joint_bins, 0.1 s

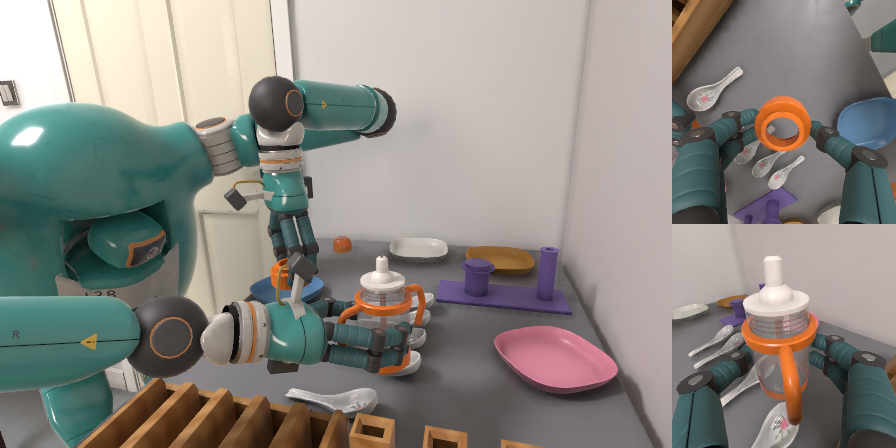R joints 103 46 -84 93 59 0 113, 592 139 119, 32 91 -26, 95 -33 2, 55, tips 0 -39 145, 12 33 146, -12 33 146. L joints 113 71 -66 126 102 -93 64, 411 151 142, 0 0 -100, -95 30 0, 51, tips 0 34 145, 12 -35 146, -12 -34 146. Torso joints 364. Base. Camera 856 -184 368, -69 67 -28, 71 70 -5

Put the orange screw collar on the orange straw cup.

127 128 128 128 128 128 128 81 128 128 128 128 128 128 128 128 128 137 127 128 117 135 122 124 74 128 128 128 128 128 128 128 128 128 129 128 128 128
